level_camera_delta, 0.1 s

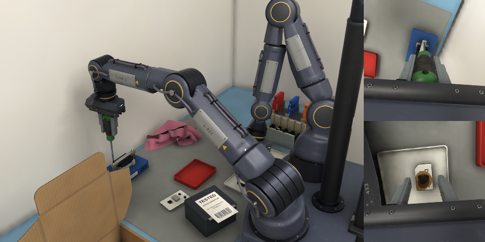R 184 891 1131, -20 95 -23, -76 0 65, 50. L -276 722 1160, -5 100 -1, -89 -4 45, 31. Base. Camera 939, -2 52 86, 100 5 0

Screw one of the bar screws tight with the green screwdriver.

R500500500 L500505501500521500469 B500500500
